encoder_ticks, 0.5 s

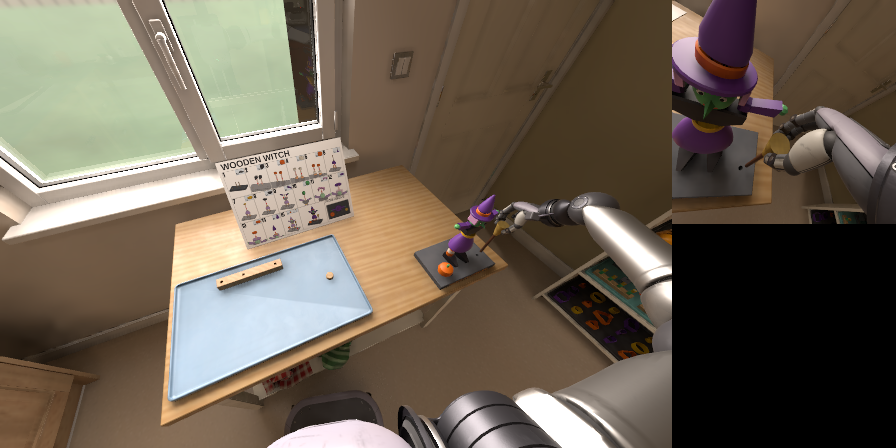R joints 135 83 33 65 -60 -46 -13, 487 -546 166, 5 21 -98, 97 -24 0, 22, tips 12 21 105, 19 56 106, 5 55 105, -8 34 55. Torso joints 768. Base. Head -7 49. Camera 128 -13 658, 66 -8 -75, -13 -99 0
3581,2991,2422,2782,1364,1521,1901,22,12,21,105,19,56,106,5,55,105,-8,34,55,768,0,0,2048,1964,2601

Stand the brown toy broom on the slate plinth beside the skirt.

3570,2994,2415,2793,1374,1526,1906,19,13,23,104,20,54,105,5,55,105,-8,34,54,768,0,0,2048,1964,2601
